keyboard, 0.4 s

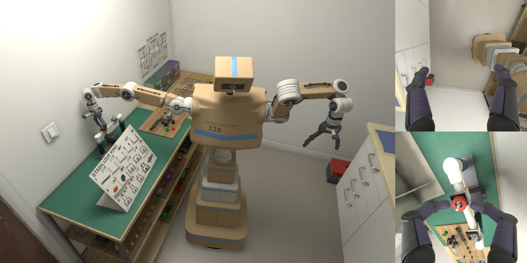R -601 959 1158, 16 98 -12, -73 20 66, 35, tips 0 -28 130, 0 24 130. L 604 780 817, 0 100 0, -99 0 12, 126, tips 0 75 146, 0 -74 147. Base. Camera 1164, 1 65 76, 100 -1 0

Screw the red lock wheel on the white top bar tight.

R> r2 x1 thumb 0 2 0
